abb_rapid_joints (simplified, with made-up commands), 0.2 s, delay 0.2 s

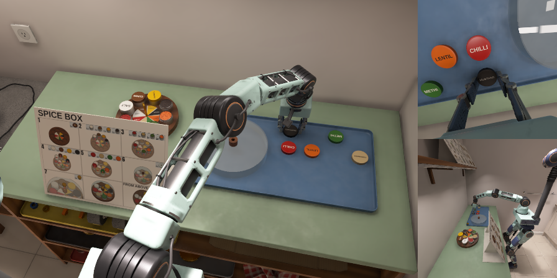R joints 13 76 -28 45 38 55 -40, 708 -268 28, 19 -1 -98, -3 100 -1, 51. Torso joints 397. Base. Camera -153 -221 1043, 59 18 -79, 22 -97 -6
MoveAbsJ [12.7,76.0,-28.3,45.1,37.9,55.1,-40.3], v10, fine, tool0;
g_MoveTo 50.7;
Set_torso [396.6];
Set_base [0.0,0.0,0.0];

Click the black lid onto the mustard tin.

MoveAbsJ [11.3,72.4,-28.2,48.3,37.2,55.7,-41.2], v150, fine, tool0;
g_MoveTo 40.9;
Set_base [0.0,0.1,0.0];
